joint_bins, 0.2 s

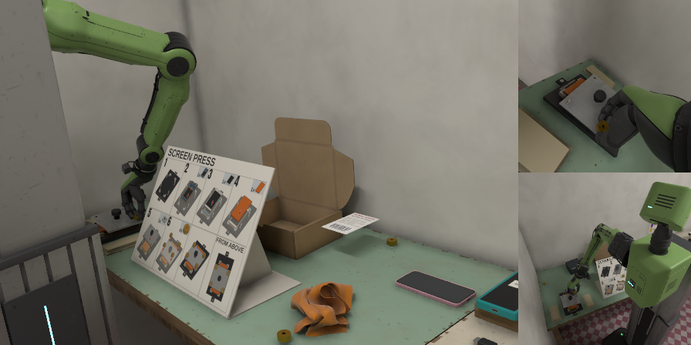R joints -55 63 95 -6 66, 217 -464 49, -5 1 -100, 100 -4 -5, 20, tips 15 29 124, 24 63 125, 7 64 125, -10 43 56. Torso joints 813. Base. Camera -1056 348 528, 67 -70 -26, -74 -67 -10

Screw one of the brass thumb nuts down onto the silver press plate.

130 126 142 86 167 63 128 127 128 128 129 128 128 130 128 128 128 128 128 128 128 128
